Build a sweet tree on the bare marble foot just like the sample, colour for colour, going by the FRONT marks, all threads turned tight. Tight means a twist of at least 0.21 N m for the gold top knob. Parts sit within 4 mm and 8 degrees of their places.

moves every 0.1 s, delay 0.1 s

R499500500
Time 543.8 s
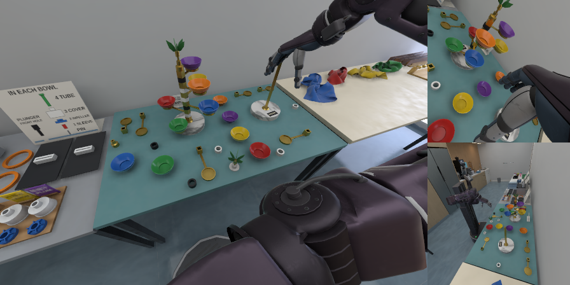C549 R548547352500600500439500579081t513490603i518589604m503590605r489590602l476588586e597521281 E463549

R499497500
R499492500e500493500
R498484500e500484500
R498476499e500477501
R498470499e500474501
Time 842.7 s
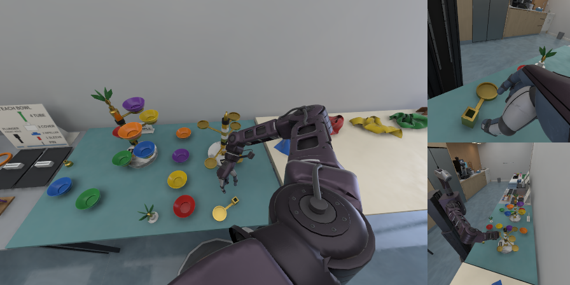C549 R517645314525585453419492442030t512510604i512569605m505536562r491534555l482532550e567567326 E464549

hold
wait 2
R501504497t501504500i501496500
R503510495t501516498i501485498m500500498r500500499l500501499
R507518490t500506500i500494500m499500500r500499500l500501500e498505500
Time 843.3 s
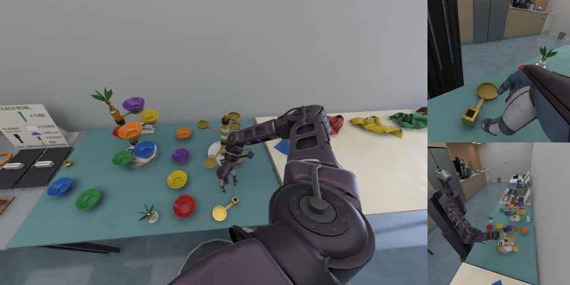C549 R517646313526584453419492442026t513512604i513566605m505536562r491534555l482532550e566567326 E464549

R509524487t501518496i502483496m500500498r500500498l501501499
R510526485t500495501i500505501m500500501r500500501l501500501
R510526486i499507501r500500501
R508522488
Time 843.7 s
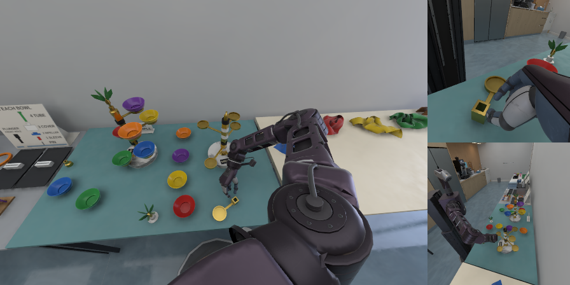C549 R521655308526584453419492442017t513519604i513560605m505536562r492534555l482533550e565571325 E464549

R506517491
R504511493
R503507496
hold
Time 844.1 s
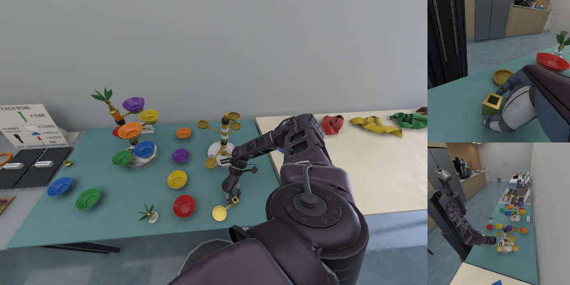C549 R523660306526584453419492442022t513515604i513563605m505536562r492534556l482533550e565574325 E464549

R500501499
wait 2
Rt500505500i500495500
hold
Rt500505500i500495500
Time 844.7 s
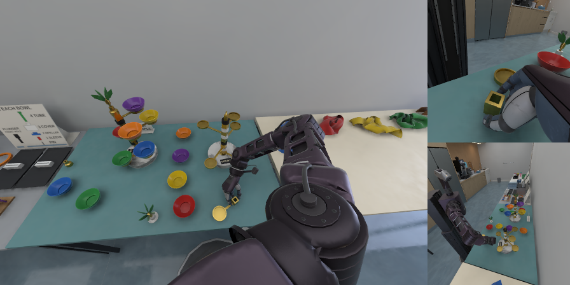C549 R523661306526585453419492442019t513517604i513561605m505536562r492534556l482533550e565574325 E464549

Rt500504500i500495500
Rt500504500i500495500
Ri500495500
Ri500499500
Rt501512497i502487496m500500499r500500499l500500499
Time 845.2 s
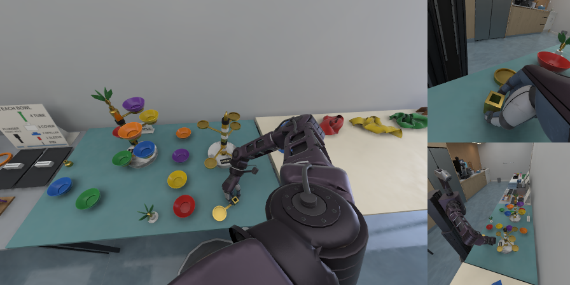C549 R523661306526585453419492442012t513522605i513556606m505536562r492534556l482533550e565574325 E464549

Rt502525491i504474489m500500497r500500497l500500498
Rt504534484i507466482
Ri505467482m500500497r500500497l501500498
R499499499500501500500i504466481m500500497l501500498
Rt505533484r500500498
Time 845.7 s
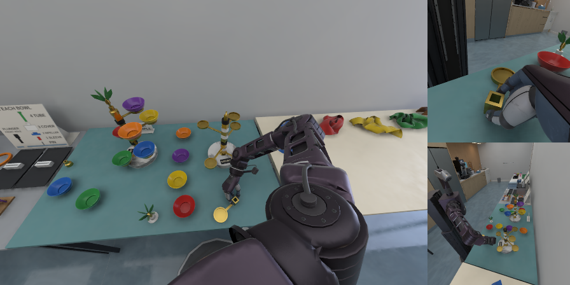C549 R523661306526585453419493442008t513524604i514554605m505536559r492534553l482533548e565574325 E464549

Ri506467482m500500497r500500498l500500498
hold
Rm500500498r500500498l500500498
R499495499
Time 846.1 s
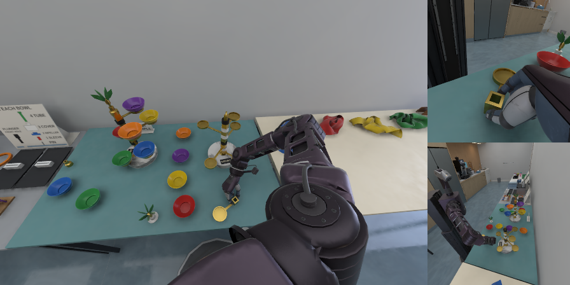C549 R523661306525585453418493443008t513524604i513554605m505537555r492533550l482533546e565574325 E464549

R499489499m500501498r500501498l500501498
R499479500
R499469500500501500500
R499456502500504500500
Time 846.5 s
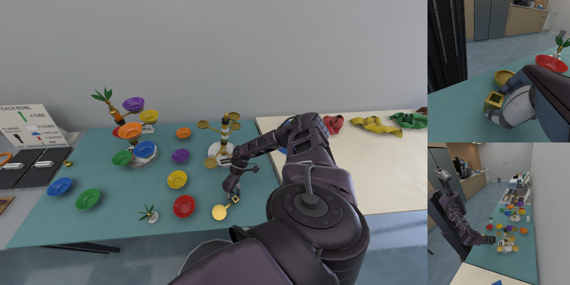C549 R523656306525585453418493443009t514524604i513554605m505537553r492534548l482534544e567572324 E464549

R498445503500507500500r500501499l500501499e527470489
R497437504500510500500
R495431505499513500500
R495428506499514500500
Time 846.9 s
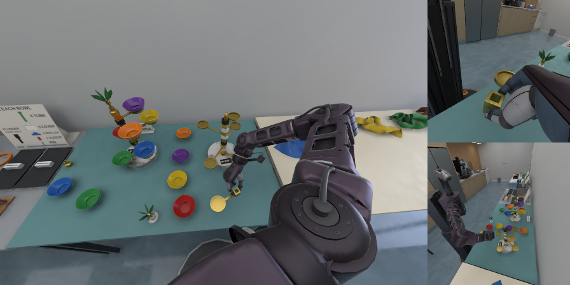C549 R522636307521585452413493451009t515524604i513554605m505538553r492535547l482535543e576562320 E464549

R495427508499515500500r499501500
R495427508499516500500
R494426508499516500500
R494426507499516500500
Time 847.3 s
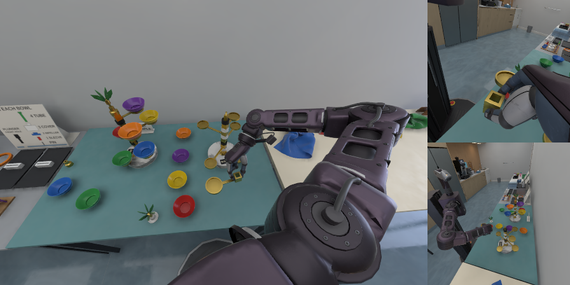C549 R520609310511585448405494469009t515524604i513554605m505537553r491536547l482535543e588555310 E464549

R494427508499516500500
R495433513499517501500
R495442520499517501500
R496458533499517501500
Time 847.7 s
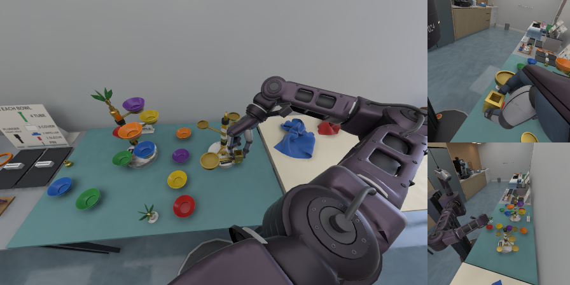C549 R518583314500585447401493490009t515525604i513554605m505537553r491536547l482535543e594552303 E464549

R497473545499518500500t501533484
R498489558500519500500
R499500566500520500500
R499507571500520500500
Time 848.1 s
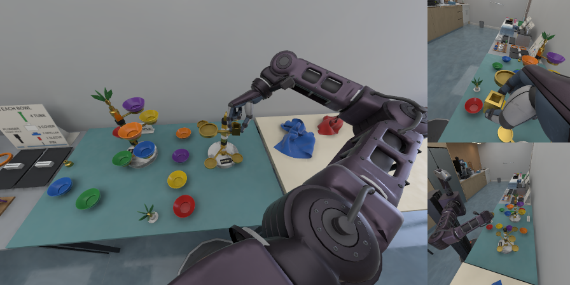C549 R517574332487585448401493513009t514525604i513554605m505537553r491536547l482535543e592551306 E464549

R499509573500520500500
R499511571501520500500
R499511567501519500500
R499512555501516499500
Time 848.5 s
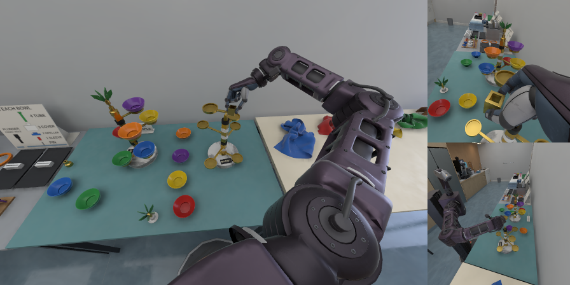C549 R517577358474584452408493538009t514525604i513554605m505537553r491536547l482535543e584551314 E464549

R498512543502513499500
R498511526502508499500
R498508513501505500500
R499505504501502500500
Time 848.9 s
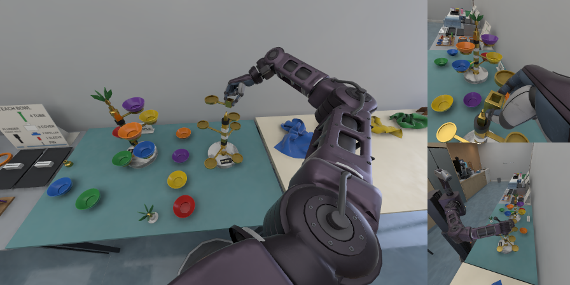C550 R516581373468584457414494551009t514525604i513554605m505537553r491536547l482535543e577551321 E464549

hold
hold
hold
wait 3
R499499498
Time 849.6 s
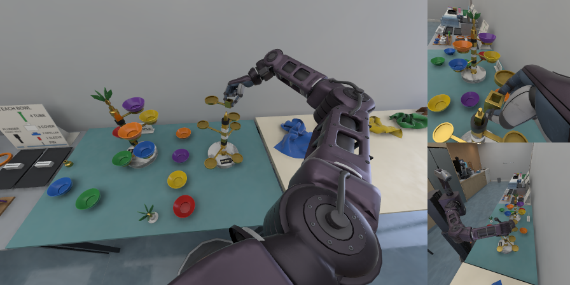C549 R516582374468585458415493552009t514525604i513554605m505537553r491536547l482535543e576552321 E464549

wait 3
R498500495501500501500
R497501492502500502500
R495503488503500503500
R495505486503501503500
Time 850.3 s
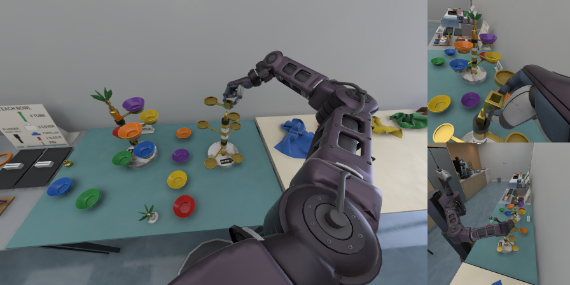C549 R515583372466585459415491552009t514525604i513554605m505537553r491536547l482535543e578552319 E464549

R495507488503500503500
R497509492
R498508497501500501500
R499506498
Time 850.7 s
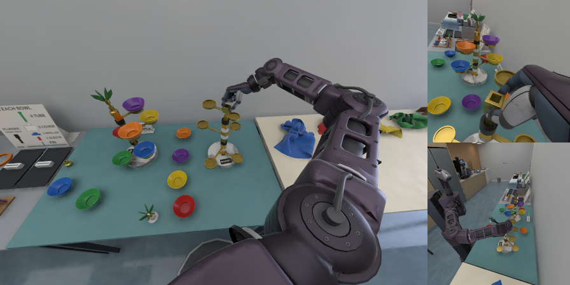C549 R514586369464585461415488551009t514525604i513554605m505537553r491536547l482535543e581553318 E464549

R500503499
hold
hold
hold
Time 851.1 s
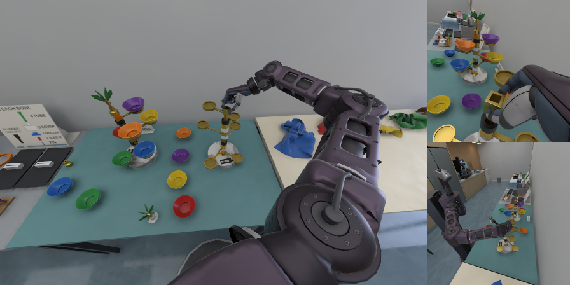C549 R514587369464585461415488552009t514525604i513554605m505537553r491536547l482535543e581553317 E464549

hold
R499501499
R499503499
R499505499
R499505499
R499506499
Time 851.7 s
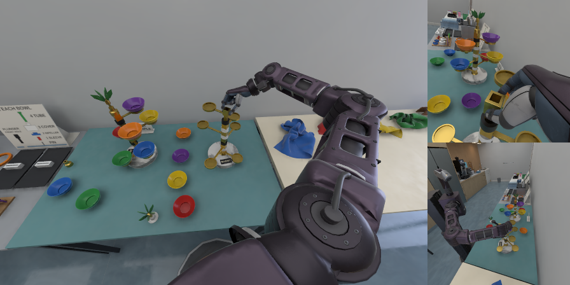C549 R514589369464585461415488552009t514525604i513554605m505537553r491536547l482535543e581553317 E464549

R499506499
R499504499
hold
R500499499
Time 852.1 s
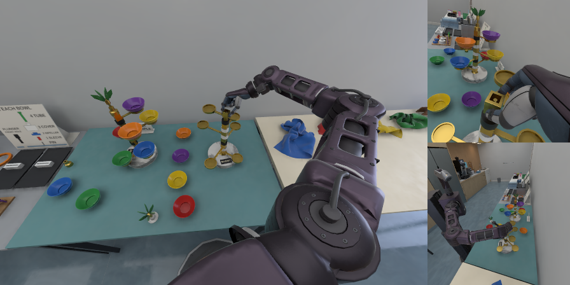C549 R513591369464585461415488552009t513525604i513554605m505537553r491536547l482535543e581554317 E464549

hold
hold
R500500499
R500503499
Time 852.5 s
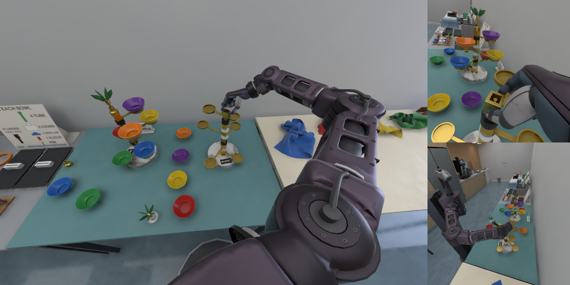C549 R514591369464585461415488552009t513525604i513554605m505537553r491536547l482535543e581554317 E464549

R500506499
R500508499
R500507499
R500505499
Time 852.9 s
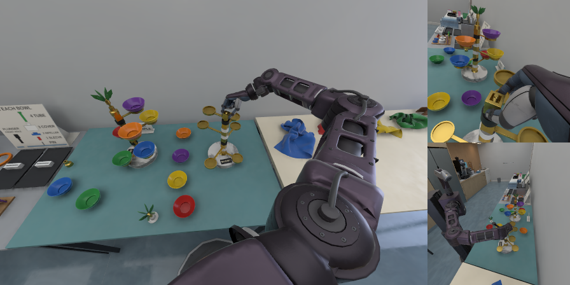C549 R514594369464585461415488552009t513525604i513555605m505537553r491536547l482535543e581554318 E464549

R500502498500500500500
hold
Rt502532484i507466481
hold
hold
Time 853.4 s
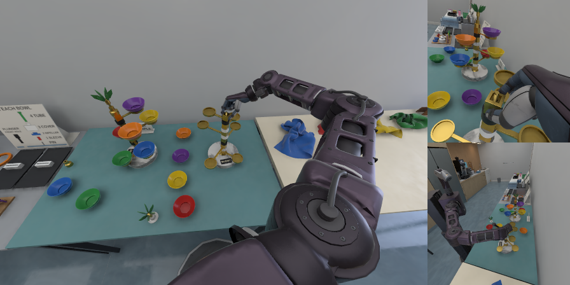C549 R514595369464585461415488552009t513525604i513555605m505537553r491536547l482535543e581555318 E464549

R500499499t500517494i503481493
Rt501500500i501500500
Rt500498500i500502500
Rt500496500i500503500
Rt499489500i500509500m500499502r500500501l500500501
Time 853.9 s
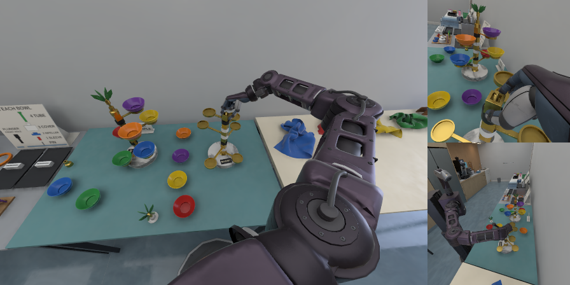C549 R514595369464585461415488552012t514523604i512558606m505537553r491536547l482535543e580555318 E464549

Rt499486500i500514499m500500505r500499504l501498502
Rt499490500i500509499m500499506r500499503l500498504
Ri500503500m500500505r500499505l500499503
Rt500499500m500500504r500499504
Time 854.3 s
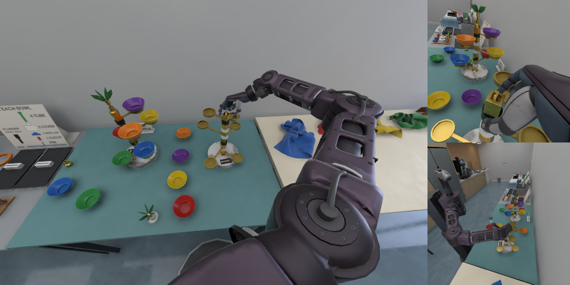C549 R514595369464585461415488552030t512510604i512570605m505536558r491535551l482533546e580555318 E464549

Rm500500503r500499504l500500503
Rr500500502l500500502
Rl501500501
R499499499l501500501
hold
R500498500
R501496503l500500501
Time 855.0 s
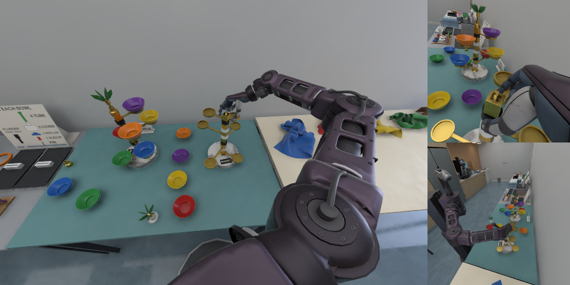C549 R514595369464585461415488552030t512510604i512569605m505536562r491534555l482533549e580555318 E464549

R504492508
R506487513
R507482516
R505479518501501499500
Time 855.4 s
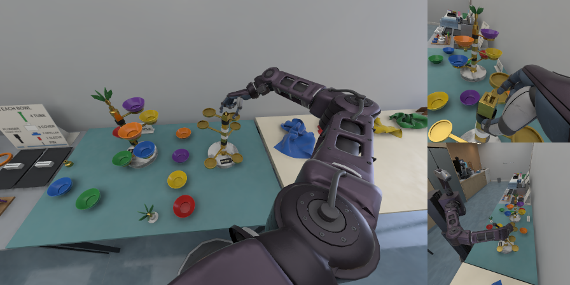C549 R515592372464585461415488552030t512510604i512569605m505536562r491534555l482533550e579555319 E464549

R496477515503504497500
R484476509505508495500
R468477500507512492500
R456477493508515490500
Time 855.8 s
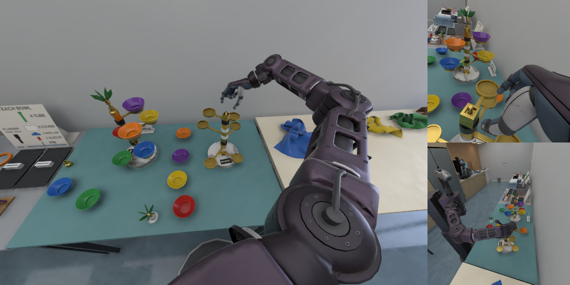C550 R514584378465587465417489555030t512510604i512569605m505536562r491534555l482533550e576553321 E464549

R449478488509516490500
R451479488508515490500e490488506
R459483490507513492500e487487508
R471488493505510494500
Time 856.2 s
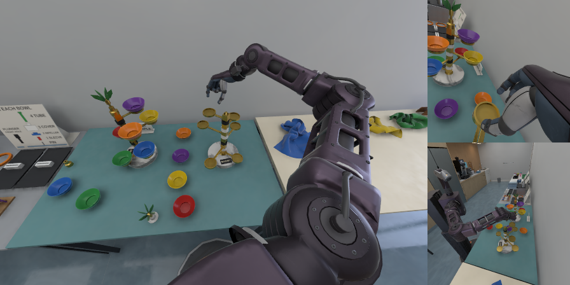C549 R498577376471594481428492569030t512510604i512569605m505536562r491534555l482533550e574549323 E464549

R483493495503507497500
R492496497
hold
hold
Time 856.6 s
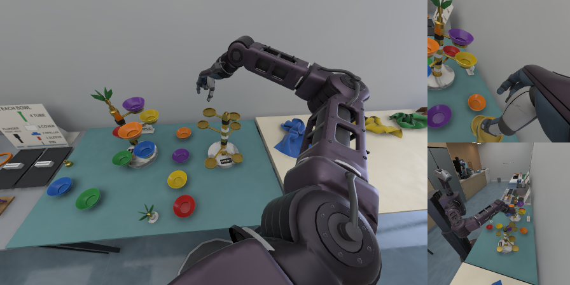C549 R490573374475596488435493576030t512510604i512569605m505536562r491534555l482533550e571546325 E464549

hold
R499496499e500496500
R499488499e500488500
R499479498e500481500
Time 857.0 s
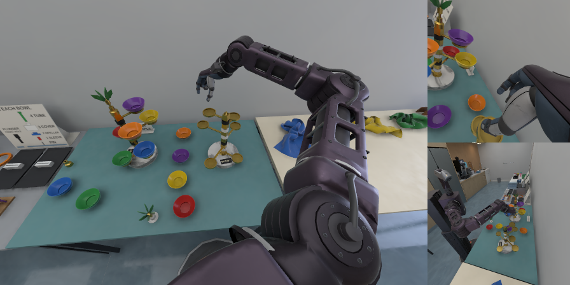C549 R490573374475596488435493576030t512510604i512569605m505536562r491534555l482533550e571546325 E464549

R500471498e500477500
R500473498e500477500
R500475499e500477500
R499478499e500478500
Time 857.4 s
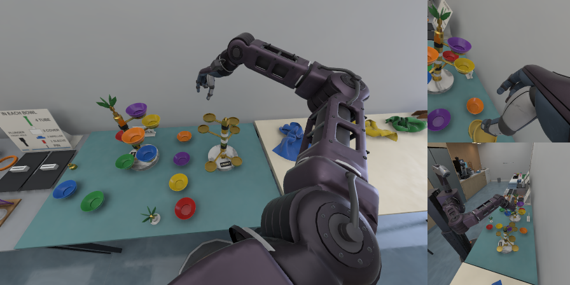C549 R490572374475596488435493576030t512510604i512569605m505536562r491534555l482533550e570545325 E464549

R499478499e500479500
R499479499e500480500
R499480499e500481500
R499480499e500481500
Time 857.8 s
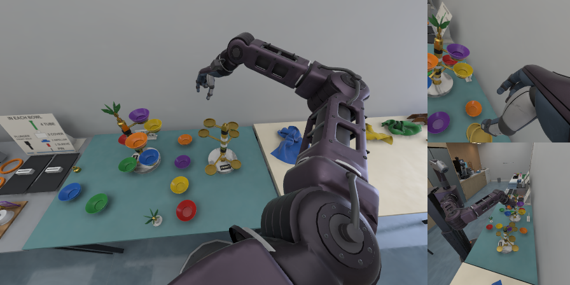C549 R490571374475596488435493576030t512510604i512569605m505536562r491534555l482533550e570546325 E464549

R500482498e501481500
R500486498e501482500
Re502488499
R499498499
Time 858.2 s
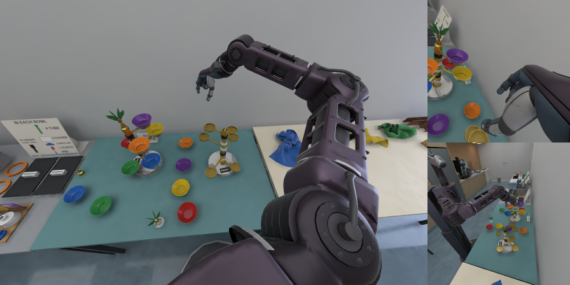C549 R490573374475596488435493575030t512510604i512569605m505536562r491534555l482533550e570547325 E464549

hold
hold
hold
hold
B502502501
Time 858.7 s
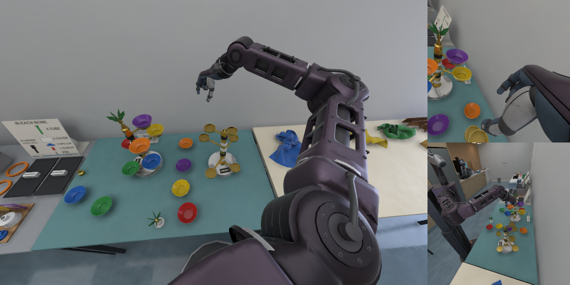C549 R490574374475596488435493576030t512510604i512569605m505536562r491534555l482533550e571546325 E464549

B507508503
B514515506
B521521509
B526527512
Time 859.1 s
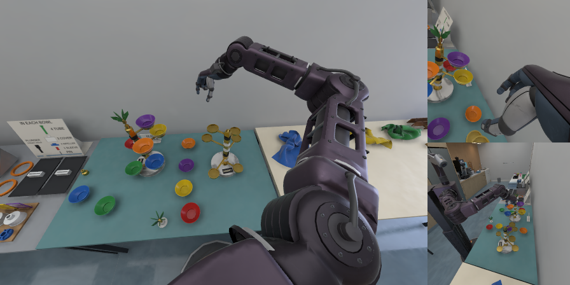C549 R489573374475596488435492576030t512510604i512569605m505536562r491534555l482533550e571546325 E464549

B532534514
B537539516
B541543517
B544547519
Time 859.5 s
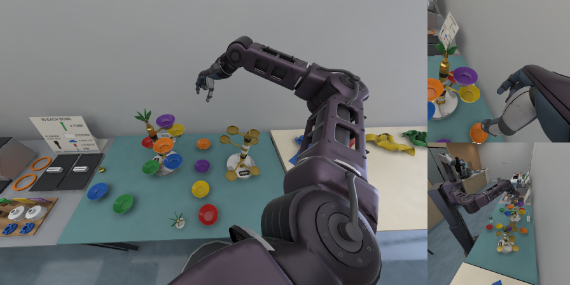C549 R489573374475596488435492576030t512510604i512569605m505536562r491534555l482533550e573546324 E464549

B547551521
B549553522
B551555522
B551555522
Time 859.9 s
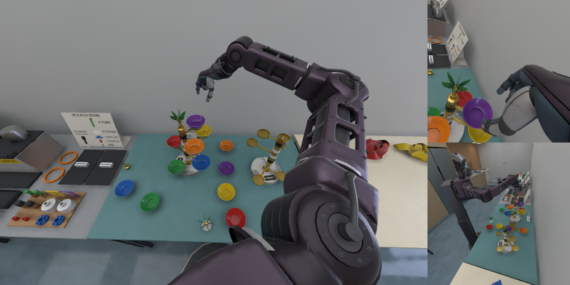C549 R490574374475596488435493576030t512510604i512569605m505536562r491534555l482533550e570546325 E464549

B550554522
B549553522
B548551521
B545548520
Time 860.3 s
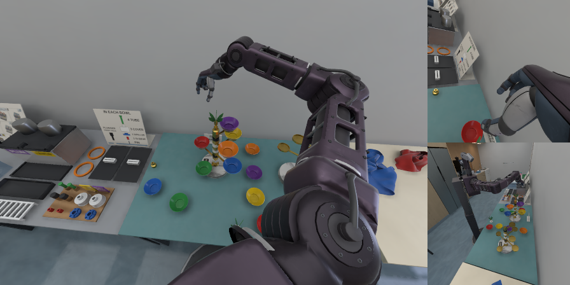C549 R490574374475596488435493576030t512510604i512569605m505536562r491534555l482533550e575546324 E464549

B542544518
B537540516
B532534514
B527528512
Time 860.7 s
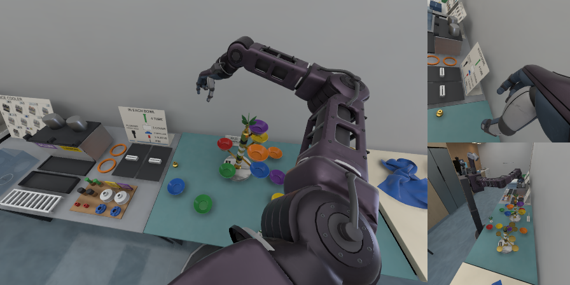C550 R490574374475596488435493576030t512510604i512569605m505536562r491534555l482533550e572546324 E465549

B521522510
B515516507
B509509504
hold
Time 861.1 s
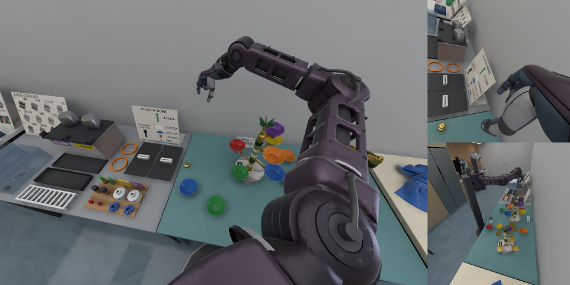C549 R491574374475596488435493576030t512510604i512569605m505536562r491534555l482533550e573546324 E465549

hold
hold
hold
hold
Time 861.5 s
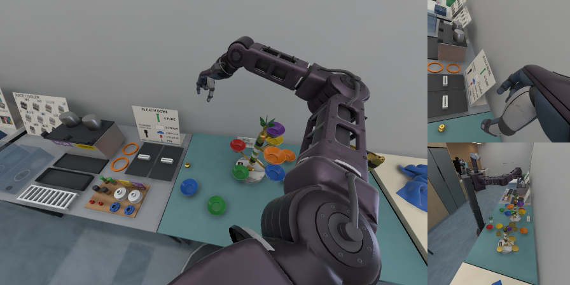C549 R490574374475596488435493576030t512510604i512569605m505536562r491534555l482533550e570546325 E464549

hold
hold
hold
hold
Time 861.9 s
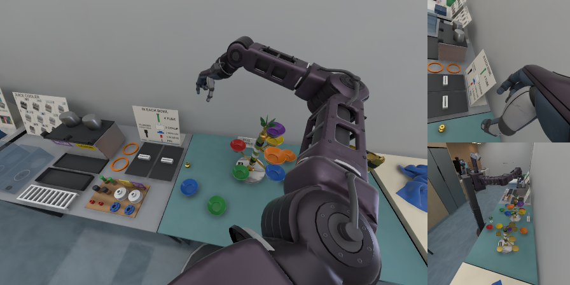C549 R490574374475596488435493576030t512510604i512569605m505536562r491534555l482533550e571546325 E464549

Rt500498501i501502500m500500503
Rt500493501i503509501m499502517
Rt500486500i504514500m499520535
Rt500483499i505514499m500540537
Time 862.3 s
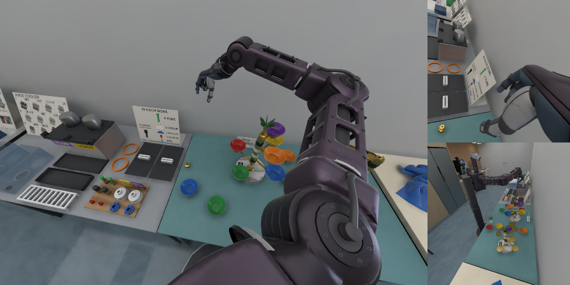C549 R490574374475596488435493576044t512503605i515578606m504540582r491534555l482533550e571546325 E464549

Rt500487498i505510498m501549523
Ri503506498m501531507
Ri502503499m501517500
hold
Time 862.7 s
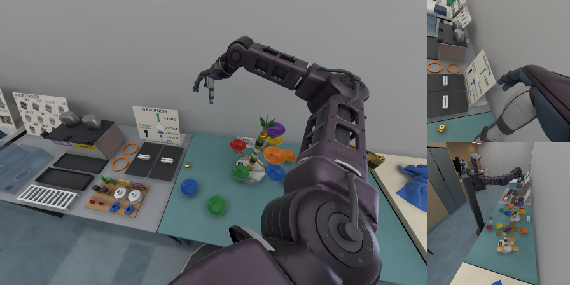C549 R490574374475596488435493576081t512490603i520588604m505585605r491534555l482533550e571546325 E464549

hold
Rm500501500
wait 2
R497507498500501499500t500509501i500493501m500494500
R494516497501502499500t500517501i500484501m500488500
R489531496501503498500i500485501m500488500
